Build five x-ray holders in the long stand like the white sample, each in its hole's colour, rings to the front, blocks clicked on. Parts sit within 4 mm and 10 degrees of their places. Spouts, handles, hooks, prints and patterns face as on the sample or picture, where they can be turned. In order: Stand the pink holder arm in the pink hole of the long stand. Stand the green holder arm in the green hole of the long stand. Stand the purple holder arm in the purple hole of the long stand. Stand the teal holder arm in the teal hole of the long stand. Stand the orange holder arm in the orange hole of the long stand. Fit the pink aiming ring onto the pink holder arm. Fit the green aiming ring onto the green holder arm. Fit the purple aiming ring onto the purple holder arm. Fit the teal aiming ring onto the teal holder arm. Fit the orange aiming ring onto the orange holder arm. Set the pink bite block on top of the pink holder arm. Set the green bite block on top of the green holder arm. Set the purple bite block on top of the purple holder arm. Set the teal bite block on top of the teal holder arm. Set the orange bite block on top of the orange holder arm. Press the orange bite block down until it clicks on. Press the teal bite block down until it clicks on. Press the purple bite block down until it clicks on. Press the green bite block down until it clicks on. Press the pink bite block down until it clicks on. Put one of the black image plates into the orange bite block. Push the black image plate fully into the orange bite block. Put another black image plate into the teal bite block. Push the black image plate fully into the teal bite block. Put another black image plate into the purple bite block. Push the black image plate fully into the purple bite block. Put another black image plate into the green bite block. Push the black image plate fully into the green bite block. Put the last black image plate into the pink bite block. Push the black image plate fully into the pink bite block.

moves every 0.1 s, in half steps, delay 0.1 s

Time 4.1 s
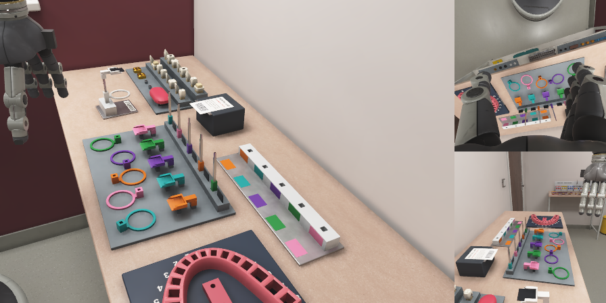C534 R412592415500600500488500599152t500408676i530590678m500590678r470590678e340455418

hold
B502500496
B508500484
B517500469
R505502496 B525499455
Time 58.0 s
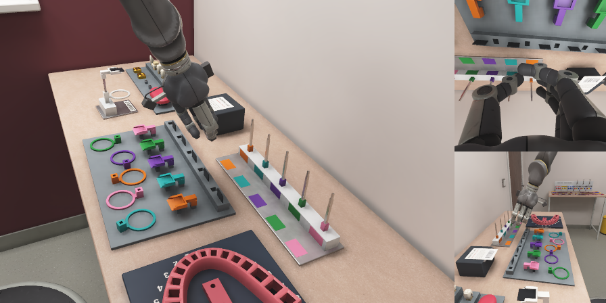C534 R492617444533592520455496589025t500475676i530488658m500523678r470525678e421471408

R410522442
R412524441501500502500
R412526441501500502500
R414528442e498502447
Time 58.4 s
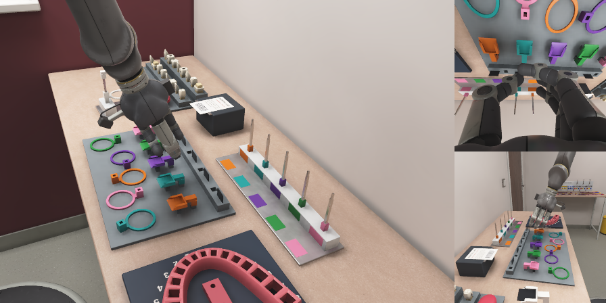C534 R472622430532592520456496590025t500475676i530488658m500523678r470525678e418467398

R421532451e507510450
R436534460e514516462
R465522476e508512481
R488508491e504504495
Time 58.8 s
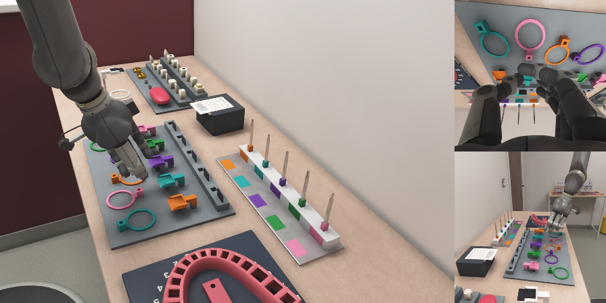C534 R456629420532593520456495590025t500475676i530488658m500523678r470525678e419469387

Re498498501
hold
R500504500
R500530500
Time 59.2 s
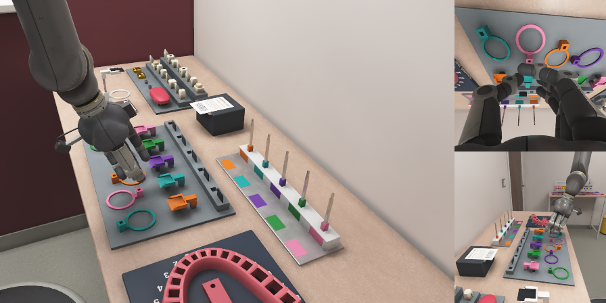C534 R456629420532593520456495590025t500475676i530488658m500523678r470525678e419469387

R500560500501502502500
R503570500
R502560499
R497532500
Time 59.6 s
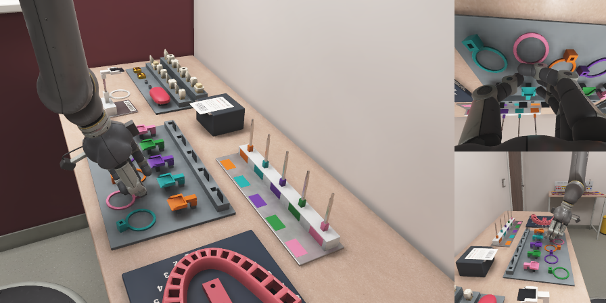C534 R456642420531593521457494590025t500475676i530488658m500523678r470525678e428479387

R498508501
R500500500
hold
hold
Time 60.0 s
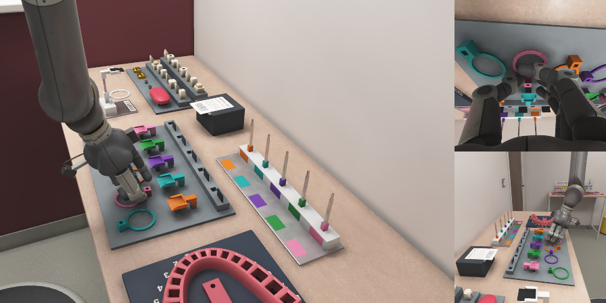C534 R456644420531593521457495590025t500475676i530488658m500523678r470525678e431483387

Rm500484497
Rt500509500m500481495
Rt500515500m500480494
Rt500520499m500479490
